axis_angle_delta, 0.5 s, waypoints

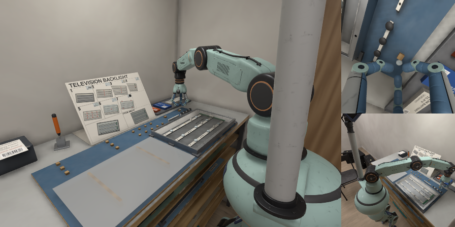R 566 -367 44, -7 0 -100, 100 0 -7, 21, tips 0 -19 132, 16 9 132, -16 9 133. Base. Camera -89 555 440, 58 -72 -37, -78 -63 1

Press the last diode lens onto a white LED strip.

position: 0.0 0.1 -2.3; rotation: -0.25 -0.62 0.74 0.1; gripper: 2.1; thumb: 0.0 0.0 0.0; index: 0.0 0.0 0.0; middle: 0.0 0.0 0.0
